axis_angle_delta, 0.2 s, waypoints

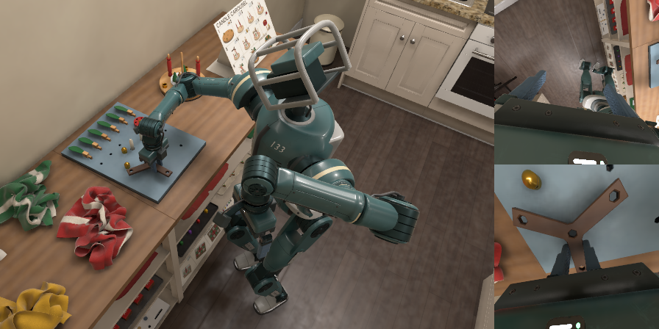R 416 -258 61, 0 0 -100, -81 -58 0, 25. L 333 303 448, 0 0 -100, 0 -100 0, 110. Base. Camera 581 668 1232, -32 -54 -78, -90 43 8

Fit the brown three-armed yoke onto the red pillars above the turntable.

right position: -2.0 -3.5 2.8; rotation: -0.06 0.07 -1.00 5.7; gripper: 0.0
left position: 0.0 0.0 0.0
base: 0.0 0.0 0.0
